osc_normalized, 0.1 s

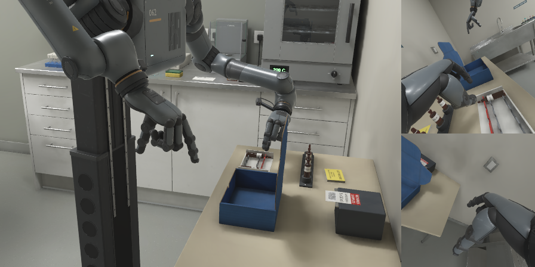R 354 -388 281, 0 0 -100, 100 0 0, 71, tips 17 -13 122, 29 105 124, 6 44 75, -13 40 67. L 387 199 94, -7 -49 -87, -29 85 -45, 17, tips 17 -23 123, 26 -69 125, 6 -43 74, -13 -41 66. Base. Camera 757 -1067 613, -41 85 -35, 90 44 1

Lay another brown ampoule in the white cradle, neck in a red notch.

[0.000, 0.000, 0.000, 0.000, 0.000, 0.000, -0.47, 0.000, 0.000, 0.000, 0.000, 0.000, 0.000, 0.000, 0.000, 0.000, 0.000, 0.000, 0.000, 0.036, 0.042, 0.017, 0.065, -0.145, 0.043, 0.64, 0.000, 0.000, 0.000, 0.000, 0.000, 0.000, 0.000, 0.000, 0.000, 0.000, 0.000, 0.000, 0.000, 0.000, 0.000]
